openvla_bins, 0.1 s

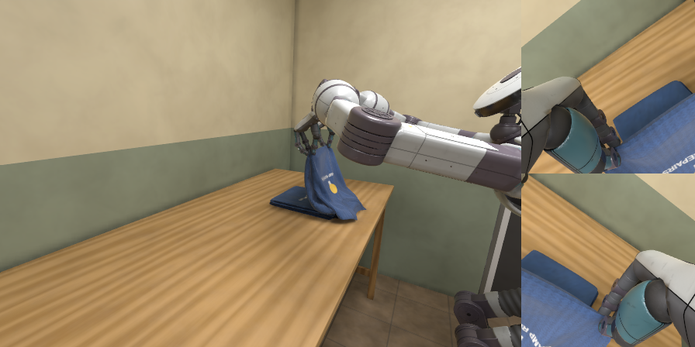R 326 -143 1275, 13 98 16, -83 2 56, 0, tips 21 48 153, 30 66 155, 6 63 153. L 206 -97 1107, 13 98 15, 82 -2 -57, 0, tips 22 -38 154, 31 -58 153, 5 -59 154. Base. Camera 454, 0 -97 -24

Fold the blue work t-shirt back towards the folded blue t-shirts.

123 132 132 126 129 125 0 128 128 128 128 128 128 128 128 128 123 132 132 126 129 125 0 128 128 128 128 128 128 128 128 128 128 128 128
